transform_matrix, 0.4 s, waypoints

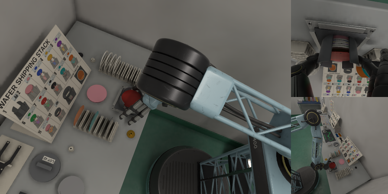R 568 -304 60, 65 -12 -75, 17 99 -1, 96, tips 0 -63 176, 30 116 164, 0 57 178, -30 116 164. Camera 640 159 1008, -13 -45 -88, -98 -9 19
matrix: -0.738 0.170 0.653 0.568 0.123 0.985 -0.117 -0.304 -0.663 -0.007 -0.748 0.060; gripper: 0.096; thumb: 0.000 -0.063 0.176; index: 0.030 0.116 0.164; middle: 0.000 0.057 0.178; ring: -0.030 0.116 0.164

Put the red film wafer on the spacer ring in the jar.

matrix: -0.697 0.169 0.697 0.566 0.115 0.986 -0.125 -0.305 -0.708 -0.007 -0.707 0.053; gripper: 0.081; thumb: 0.000 -0.061 0.176; middle: 0.000 0.053 0.178
